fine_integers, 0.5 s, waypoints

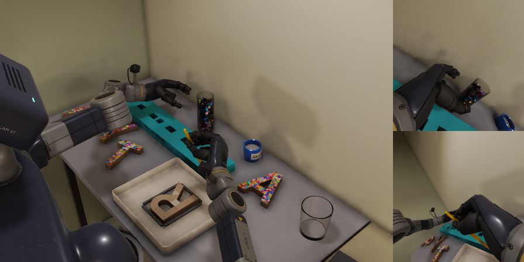R 515 67 215, -4 99 -16, 90 10 41, 4, tips 16 35 125, 21 55 126, 4 53 125, -13 52 122, -28 50 109. L 734 361 118, 49 -79 -37, -85 -52 0, 84, tips 15 2 124, 24 -96 126, 6 -96 125, -10 -40 66, -21 -39 59. Base. Camera -89 -632 926, 53 60 -59, 73 -68 -2
51485,6658,21477,-10251,-16708,-13932,362,1555,3538,12470,2138,5469,12602,380,5332,12454,-1268,5151,12170,-2766,5003,10871,73391,36062,11762,19482,-10873,13134,8385,1534,243,12417,2377,-9635,12565,582,-9650,12524,-1019,-3983,6605,-2112,-3945,5916,0,0,0

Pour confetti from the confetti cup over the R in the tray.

45357,5359,19492,-7994,-17687,-13015,0,1622,5268,11870,2091,4526,12280,449,4856,12268,-1226,4992,12055,-2750,5078,10967,73339,36088,11755,19434,-10923,13099,8352,1530,263,12412,2376,-9572,12570,588,-9648,12526,-1030,-3990,6577,-2079,-3945,5914,-22,25,0
